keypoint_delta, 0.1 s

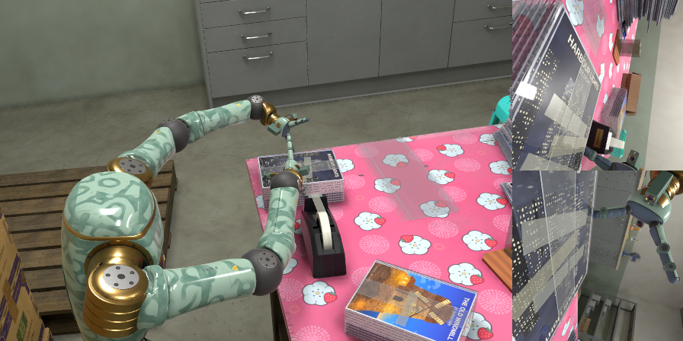R 44 761 1209, 20 25 95, -20 -94 29, 83, tips 0 -75 77, 0 73 80. L 71 761 1301, 72 34 -61, 22 -94 -26, 83, tips 0 73 79, 0 -75 77. Camera 873, -4 54 84, 100 7 0

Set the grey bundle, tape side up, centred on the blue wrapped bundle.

R497501507497491507497489498t500504505i500501500 L504501491500491503500494493t500500500i500507508
